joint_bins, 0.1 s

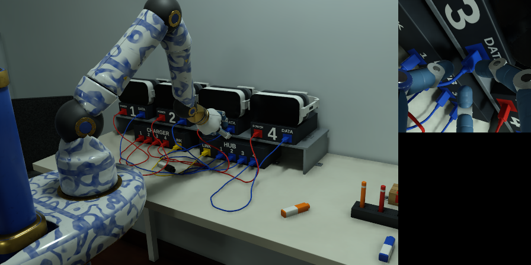R joints 24 41 23 123 6 -37 39, 640 -26 131, 82 0 -57, 29 -86 42, 27, tips 0 -22 146, 19 11 147, -18 11 147. Torso joints 570. Base. Camera -521 -792 612, 75 57 -33, 58 -81 -6

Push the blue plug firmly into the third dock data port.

126 129 127 125 130 131 127 27 128 128 128 128 128 128 128 128 128 128 128 128 128
